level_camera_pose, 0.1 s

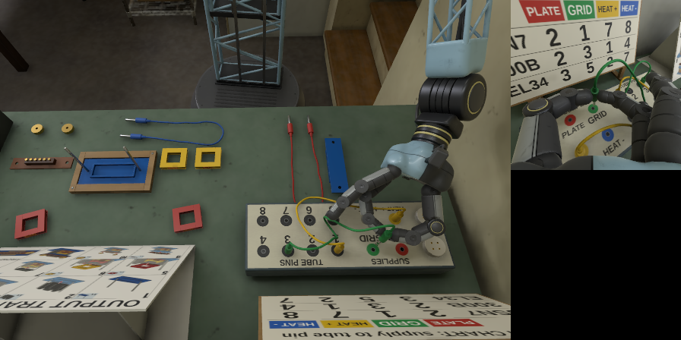R 219 548 169, -46 38 -80, -87 0 50, 6, tips 0 -17 158, 30 94 176, 0 12 162, -30 95 177. Camera 678, -1 88 48, 100 2 0
R555637292454538420413500550006t500500500i500500500m500500500r500500500

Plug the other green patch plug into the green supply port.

R555638292454538419413501549000t500514493i500496502m500478485r500497501
